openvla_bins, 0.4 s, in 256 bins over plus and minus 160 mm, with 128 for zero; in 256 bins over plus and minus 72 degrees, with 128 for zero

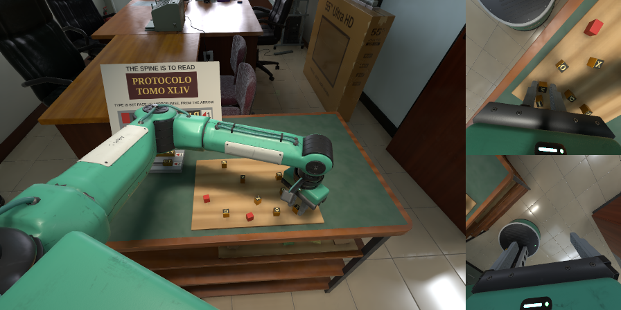R 522 152 238, 0 71 71, 91 30 -30, 110. L 182 148 646, 0 71 70, -60 -57 57, 26. Base. Head 25 45. Camera 601, 0 -71 -71

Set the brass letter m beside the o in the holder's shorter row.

128 128 128 128 128 128 255 128 132 131 128 128 128 61 128 128 128 128 128
